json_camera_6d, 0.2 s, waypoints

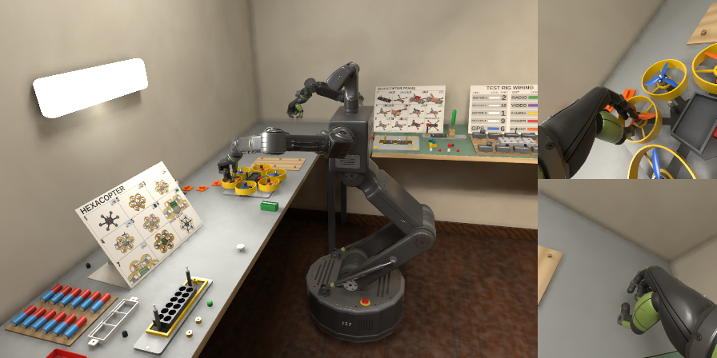R 154 -349 2256, 7 92 39, -77 -20 60, 11, tips 17 29 106, 18 65 108, 6 44 74, -10 40 66, -21 39 59. L -180 -5 1838, 3 90 44, 69 30 -66, 18, tips 14 -31 124, 24 -67 126, 7 -62 125, -10 -40 66, -22 -39 59. Base. Camera 1590, -8 -92 -39
{"right": {"position": [0.154, -0.349, 2.256], "rotation": [-0.630, 0.346, -0.695, -0.774, -0.201, 0.601], "gripper": 0.011, "thumb": [0.017, 0.029, 0.106], "index": [0.018, 0.065, 0.108], "middle": [0.006, 0.044, 0.074], "ring": [-0.010, 0.040, 0.066], "little": [-0.021, 0.039, 0.059]}, "left": {"position": [-0.180, -0.005, 1.838], "rotation": [0.723, -0.321, 0.611, 0.690, 0.300, -0.659], "gripper": 0.018, "thumb": [0.014, -0.031, 0.124], "index": [0.024, -0.067, 0.126], "middle": [0.007, -0.062, 0.125], "ring": [-0.010, -0.040, 0.066], "little": [-0.022, -0.039, 0.059]}, "base": [0.000, 0.000, 0.000]}

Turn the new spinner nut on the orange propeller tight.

{"right": {"position": [0.155, -0.350, 2.256], "rotation": [-0.630, 0.345, -0.696, -0.774, -0.202, 0.600], "gripper": 0.010, "thumb": [0.017, 0.029, 0.106], "index": [0.017, 0.065, 0.108], "middle": [0.006, 0.044, 0.073], "ring": [-0.010, 0.040, 0.066], "little": [-0.021, 0.039, 0.059]}, "left": {"position": [-0.169, -0.009, 1.845], "rotation": [0.726, -0.321, 0.608, 0.687, 0.298, -0.663], "gripper": 0.016, "thumb": [0.015, -0.031, 0.125], "index": [0.024, -0.061, 0.125], "middle": [0.007, -0.062, 0.125], "ring": [-0.010, -0.040, 0.066], "little": [-0.021, -0.039, 0.058]}, "base": [0.000, 0.000, 0.000]}
